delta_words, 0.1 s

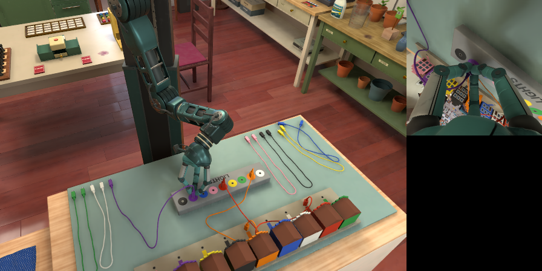R -29 801 565, -11 85 -52, 91 30 30, 1, tips 0 -13 151, 1 0 148, -11 7 151. Base. Camera 1708, 0 70 72, 100 0 0

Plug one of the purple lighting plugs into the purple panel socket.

R left 2 up 2 near 3 tipaway 1 close 1t500514493i487492490m518485487 B500500500
